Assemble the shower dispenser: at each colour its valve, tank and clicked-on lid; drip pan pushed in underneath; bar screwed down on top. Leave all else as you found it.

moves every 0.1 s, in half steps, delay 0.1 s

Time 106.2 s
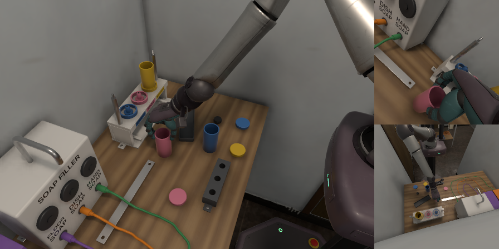C547 R480662389500600500402500522043t515517624i523574625m506575625r490540562l479539556e559538396

R502480500r500500497l500501498
R502456500
R497422505r500501498l500501498
R493396513
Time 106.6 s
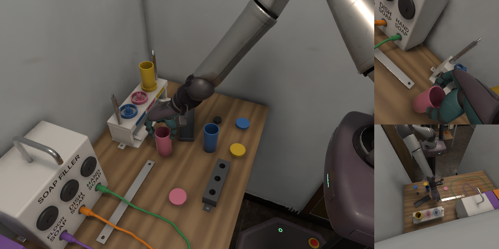C547 R480658389500600500402500522043t515517624i523574625m505575625r490540559l479540554e559533393

R483384527
R476384542r499501498l500501498
R463392559
R453404575e460456408
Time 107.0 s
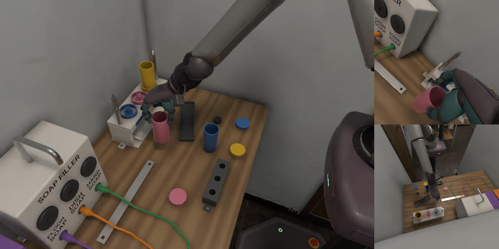C547 R478643393500600500402500522043t515517624i523574625m505575625r490541557l478541552e558521382

R445422592t501532492r500502499e451488431
R438436605e446516460
R432450613e446540487
R432460615
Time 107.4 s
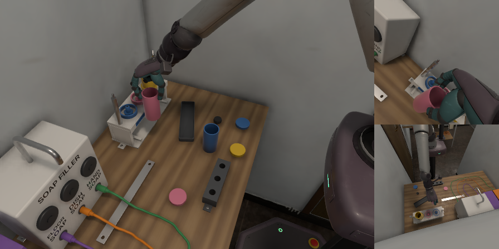C547 R469629409500600500402500522043t514516624i523574625m505575625r490543555l478542551e549518370

R434470612
R444482600
R458500574
R474516547502500500500
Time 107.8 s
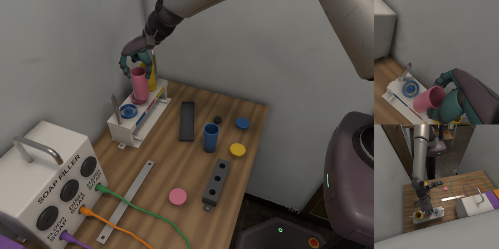C547 R459625426500600499402500522043t514516624i523574625m505575625r490543555l478542551e542529374

R488518526
hold
hold
hold
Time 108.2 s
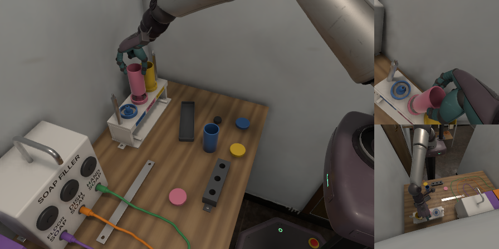C547 R456627431500600500402500522043t514516624i523574625m505575625r490543555l478542551e541532376

hold
hold
R503502497
R501508496
R501512494
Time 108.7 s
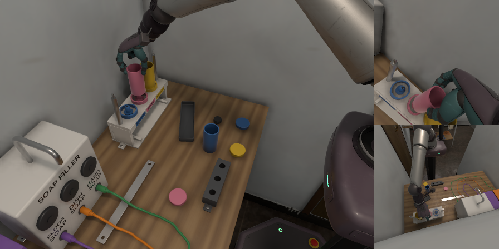C547 R456628431500600500402500522043t514516624i523574625m505575625r490543555l478542551e541533376

R501514496
R501512496
R502512499
R502512499
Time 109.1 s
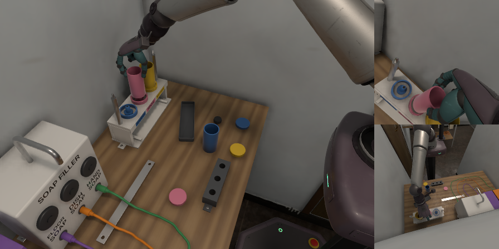C547 R456630430500600500402500522043t514516624i523574625m505575625r490543555l478542551e540534376

R502514500
R502514500
R502514500
R502514499
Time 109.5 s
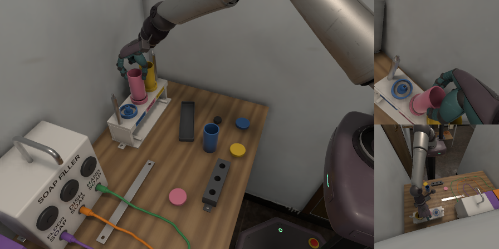C547 R456633431500600500402500522043t514516624i523574625m505575625r490543555l478542551e540535377

R502514499
R502514499
R502514499
R502512499
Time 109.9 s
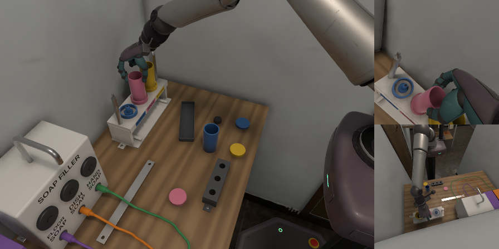C547 R456635430500600500402500522043t514516624i523574625m505575625r490543555l478542551e540536378

hold
hold
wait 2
R502498499t502520496i499490498m501490497
R502496499t500503500i500498500m500498500
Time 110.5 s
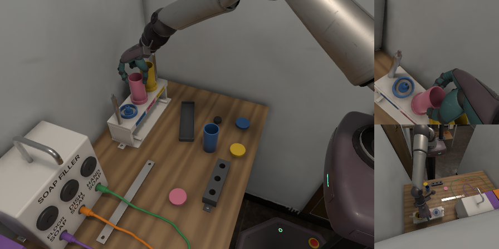C547 R456636430500600500402500522044t514516624i523574625m506575625r490543555l478542551e540537378

R502494499t500498500i500502500m500502500
R502488499t500497500i500504500m499504500
R502474500t500493500i500508500m500508500r500499501l500499501
R502456499t501486499i500516500m500516500r500499502
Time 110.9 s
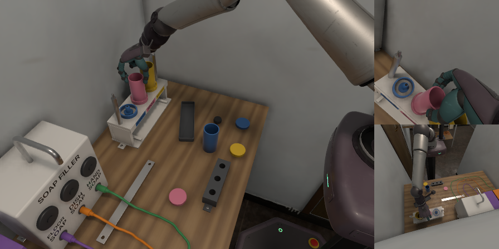C547 R456636430500600500402500522050t514513624i524577625m505578625r490543555l478542551e540537378

R510440494t501489500i500513500m501512500r500499505l501498505
R524432487t501495500r500499504l501499504
R554448472r500498506l501498504
R582470458t500501500r500499505l500499504
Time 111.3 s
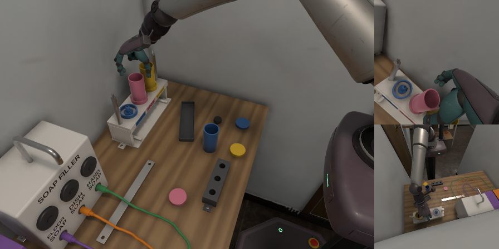C547 R459626429500600500402500522075t515501624i524591625m506592625r490541561l479539556e543529375

R608504443t500501500r500499505l500500504
R622528436r500500502l500500502e578436510
R627548433r500500501
R629558434
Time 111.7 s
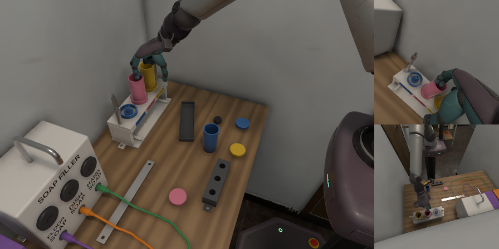C547 R476629419500600500402499522075t515502624i524591625m506592625r490540566l478539559e556518376

R629564434
R629566432
R627564431498498500500
R627562431
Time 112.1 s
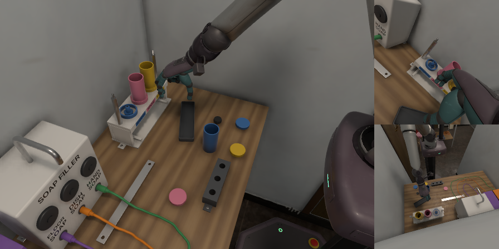C547 R496639408500600500402500522075t515502624i524591625m506592625r490540566l478539559e575518389

R625560433l500500501
R618556435
R600546443e621576562
R577536454e593564543
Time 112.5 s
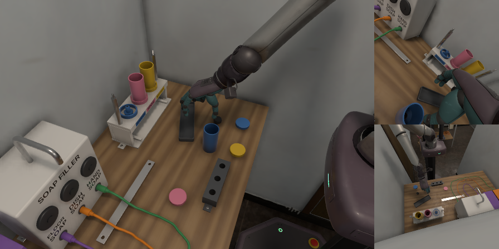C547 R515649398500600500402500521075t515502624i524591625m506592625r490540566l478539560e599530403

R548522472e558542524
hold
hold
hold
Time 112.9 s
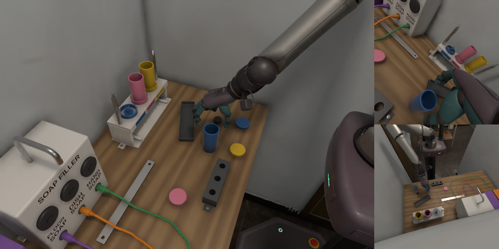C547 R520652395500600500402500521075t515502624i524591625m506592625r490540566l478539560e606535406

hold
R503512497t500505500i500495500m500495500
R503524497
R503538497t500505500i500496500m500495500
R502542499t500505500i500495500m500495500
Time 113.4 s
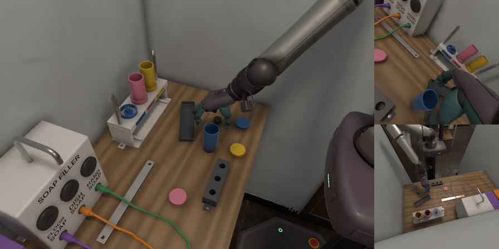C547 R520654394500600500402500521066t515506624i524587625m506587625r490540566l478539560e606539407

R502540499m500495500
R500532498t500504500i500495500m500495500
R500522498t500504500i500495500m500495500
R500512498t500504500i500495500m500495500
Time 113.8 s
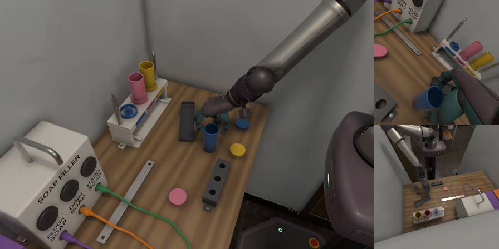C547 R521660394500600499402500521056t515511624i524581625m506581625r490540566l478539560e607545410

Rt500504500i500495500m500495500
Rt500504500i500495500m500495500
Rt500499500i500495500m500499500
Rt500505499i500498499m500498499l501500499
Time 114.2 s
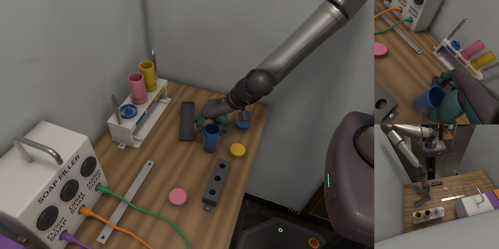C547 R520661394500600499402500521048t515514624i524576626m506577625r490540566l478539560e607546411

Rt501519497i499493499m500493498r500500498l501501498
Rt502530493i499488497m500487496r500500497l501500497
Rt503531493i498485497m500485496r500500497l501500497
Rt503531492i498483496m499483495r500500497l501500497
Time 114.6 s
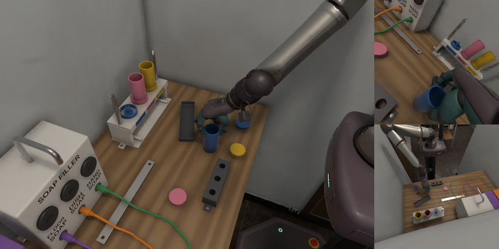C547 R521661394500600500402500521044t515517624i524576625m506576625r490540563l479539557e607546411

R500496498r500500497
R498480500t503532492r500500497l500500498
R492460500r500500497l500500498
R466440506e460428470
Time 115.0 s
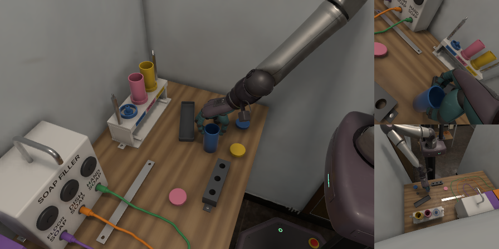C547 R520660394500600500402500521044t515516624i523575625m505575625r490540560l479539554e606544410

R435430513i499484497m500485496r500501498l500501498e426412456
R404428523e391404441
R383428526500500498500e366402423
R372428529r499501499l500501499e346404402
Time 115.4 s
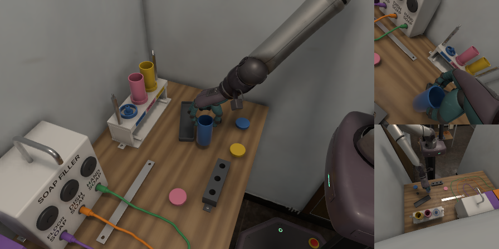C547 R511650397500600499402501521044t515516624i524575625m506575625r491541558l479540552e591529402

R366428530
R362426529e333426356
R362422529r500501499l500501499e344450352
R362422529501500502500e362476363
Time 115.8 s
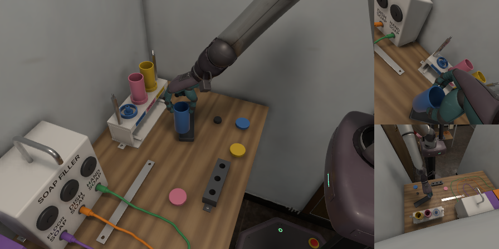C547 R490640403501600499402501521044t515516624i524575625m506575625r490542557l478541551e565517382

R366422530e379500379
R364426529e392520400
R366430528e405536422
R377448526e416550447
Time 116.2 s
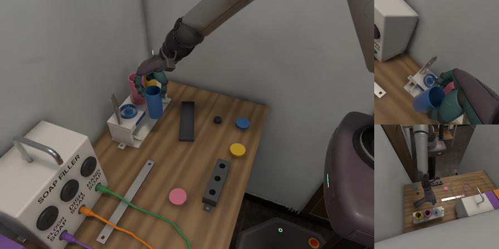C547 R468629409501600499402501522044t515516624i524575625m506575625r490542556l478542551e546518366

R392468524
R422500518
R450520511
R476524505
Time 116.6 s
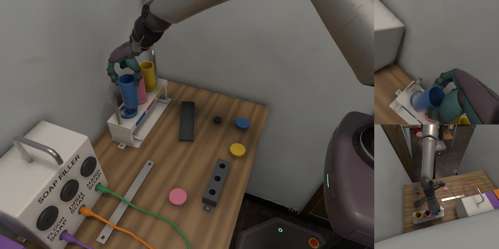C547 R451624413501600499402501521044t515516624i524575625m506575625r490542556l478542551e536527363

R491516504
hold
hold
hold
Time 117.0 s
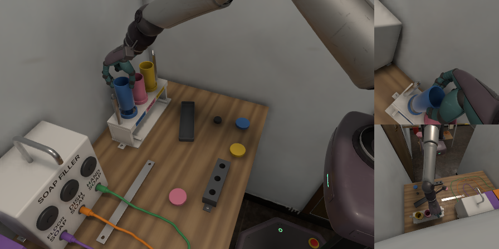C547 R449627413501600500402501521044t515516624i524575625m506575625r490542556l478542551e535529363

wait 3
R504502501
R504508501
R504512501
R502514500
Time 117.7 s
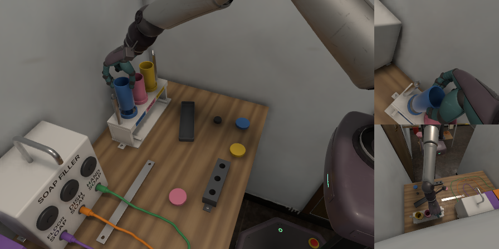C547 R449628413501600500402501522044t515516624i524575625m506575625r490542556l478542551e535529364

R502514500
R502514500
R502514500
R502514500
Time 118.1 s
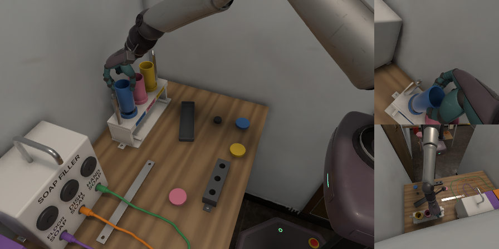C547 R449631413501600500402501521044t515516624i524575625m506575625r490542556l478542551e535531365

R502514500
R502514499
R502514499
R502514499
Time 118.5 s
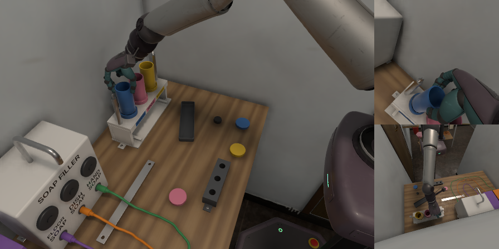C547 R449633414500600500402501522044t515516624i524575625m506575625r490542556l478542551e534532366

R504514501
R504514501
hold
hold
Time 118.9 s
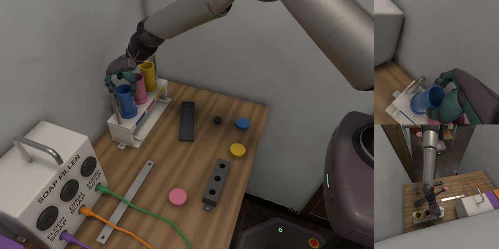C547 R449636414501600500402501521044t515516624i524575625m506575625r490542556l478542551e534533367

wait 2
Rt501520496i498490498m500490497
R502496500t500503500i500498500m500498500
R502494499t500498500i500502500m500502500
R502488499t500497500i501504500m500504500
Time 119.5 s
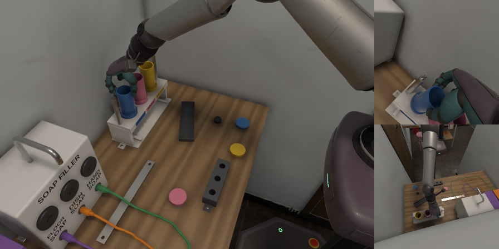C547 R449636414501600500402501522046t515514625i524575625m506575626r490542556l478542551e534533367

R502474499t500494500i500508500m500508500r500499501l500499501
R502458499t500485500i500516500m500516500r500497503
R511442498t500488500i500513500m500513500r500499506l501498505
R524434493t500494500r500499505l501499504
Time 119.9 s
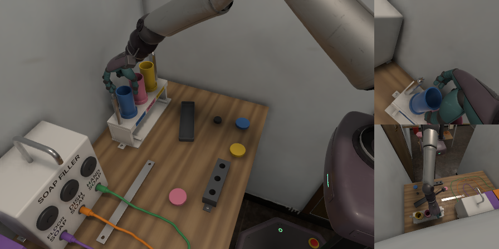C547 R449632413500600500402500522070t515504625i524589626m506588626r490540558l478541552e534532366

R554446488l501498504
R585468481r500500502l501499503
R613500475m501500500r500500502e569434512
R628524471r500500502l500500502e579442531
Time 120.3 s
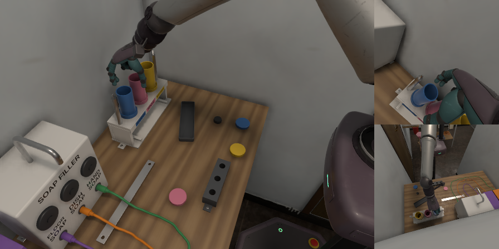C547 R458625411500600500402500522077t514501625i524593625m506592625r490540563l479539557e540523364

R636546471500496500500r500500502e588458554
R637556469500492500500r500500502l500500501e598474579
R637562469500486500500l500500501e610492600
R637562469500478500500e623510615
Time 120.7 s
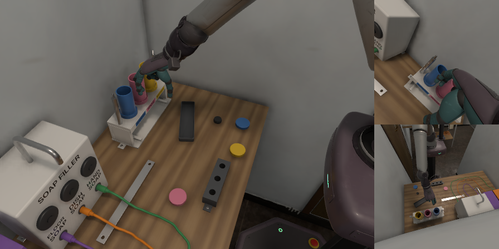C547 R478632406500600500402500520077t514501625i524593625m507592625r490540566l479539559e554515371

R637562469500474500500e632528620
R635560468500472500500e639544615
R633560468500472500500e640554603
R633558468500472500500e637560588
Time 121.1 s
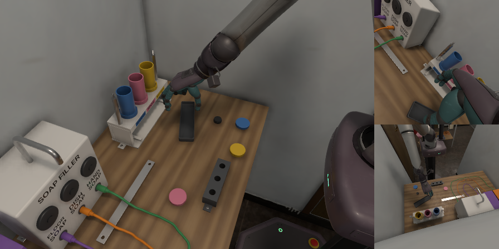C547 R499642401500600500400500507077t514501625i524593625m507592625r490540566l479539559e575518389

R633558468500472502500
R633560468500472502500
R633562468498472501500
R631564467500472500500
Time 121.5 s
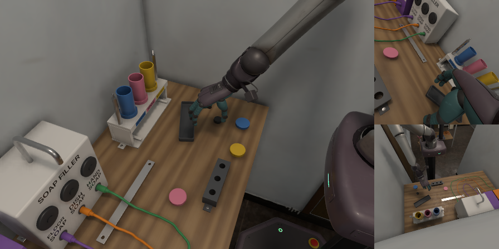C547 R520652396500600501400500491077t514501625i524593625m507592625r490540566l479539559e598528402

R625572468500472500500
R614578471500474500500
R586576477498478500500
R557568485498482500500
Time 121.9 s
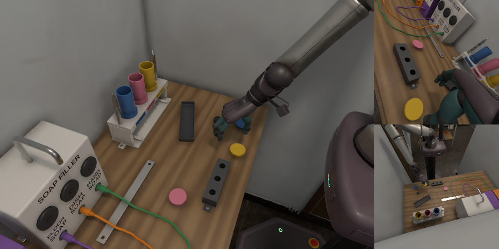C547 R539663391499600500403500477077t514501625i524593625m507592625r490540566l479539559e614538406

R529546490
hold
R505510497
hold
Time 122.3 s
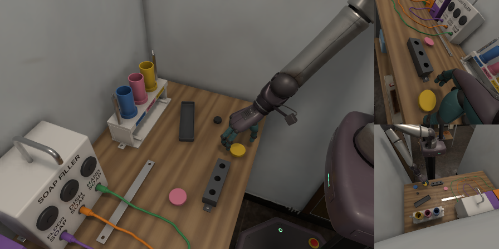C547 R545671389499600499404499470077t514501625i524593625m507592625r490540566l479539559e619546409

hold
hold
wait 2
R499510498t501503500i499495500m500495500
R498522500502498499500
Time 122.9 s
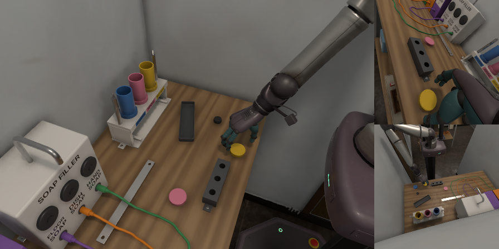C547 R545671389500600499404500470075t515502625i524591625m507591625r490540566l479539559e618546409

R498536500t500503500i500495500m500495500
R498540500t500503500i500495500m500495500
R499536498t500503500i500495500m500495500
R500530498t500503500i500495500m500495500
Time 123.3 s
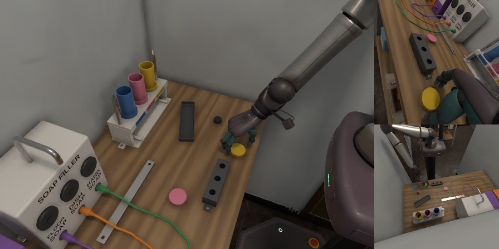C547 R544677389500600500405500470064t515506625i524584625m507584626r490540566l479539559e618552411

R500520498t500503500i500495500m500495500
R500512498t500503500i500495500m500495500
Rt500504500i500495500m500495500
Rt500504500i500495500m500495500
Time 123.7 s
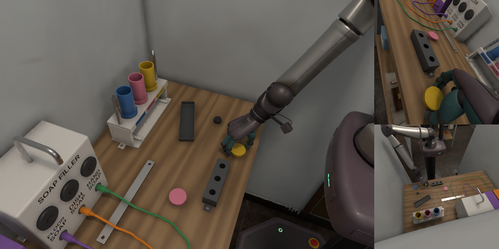C547 R544680389500600500405500470054t515509625i524578625m507578626r490540566l479539559e618555412

Rt500504500i500495500m500494500
Rt500499500i500495500m500494500
Rt500508499m500496498
Rt502527495i499490497m499490496r500501498l500501498
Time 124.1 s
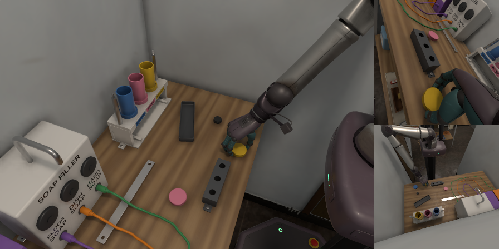C547 R544680389500600500405500470050t515509625i524573626m507573626r490540566l479539559e618555412

Rt503544488i498483495m499483493r500500497l501500497
Rt504546486i498479494m499480493r500500497l501501497
R500496498t504546485i497476494m499476492r500500497l501501497
R500480498500502500500i497476493r500500497
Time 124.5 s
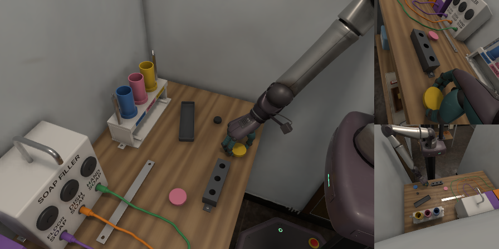C547 R544680389500600500405501470046t515513624i524574625m505574625r490540562l479540556e618555412

R495462503r500500497l500500498
R474442516500506500500r500500497l500500498
R449430533500510500500e447422481
R424426552500516500500m501477491r500501497l500501498e423416478
